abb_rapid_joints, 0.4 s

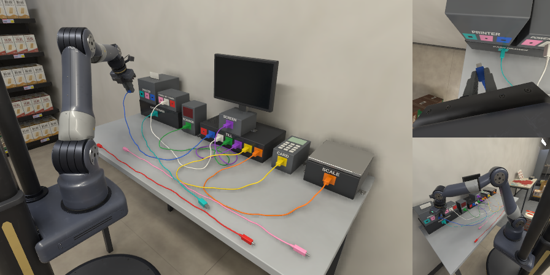R joints -44 33 65 -10 57 23, 516 391 194, 42 20 -89, 42 -91 0, 17. Torso joints 437. Base. Camera -183 -790 551, 66 61 -44, 67 -74 0
MoveAbsJ [-43.8,32.7,64.6,-10.3,56.7,22.6], vmax, fine, tool0;
g_MoveTo 16.8;
Set_torso [436.7];
Set_base [0.0,0.0,0.0];

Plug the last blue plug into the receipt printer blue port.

MoveAbsJ [-40.9,38.4,52.0,-18.2,67.9,41.4], vmax, fine, tool0;
g_MoveTo 0.0;
Set_base [0.1,0.0,0.0];
